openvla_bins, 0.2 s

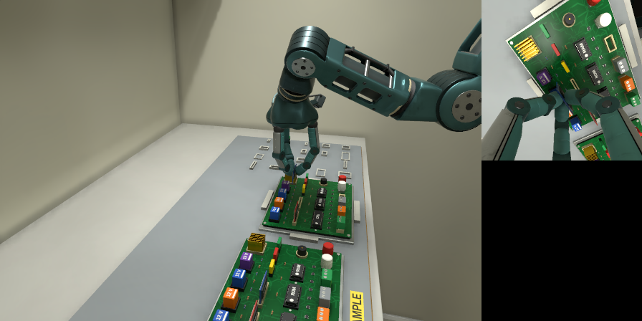R 105 14 737, 6 93 37, 25 35 -90, 2, tips 0 -7 152, 11 6 153, -6 4 152. Base. Camera 388, 0 -92 -38

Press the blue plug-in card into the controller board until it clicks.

134 146 118 128 128 128 0 128 128 128 128 128 128 128 128 128 128 128 128
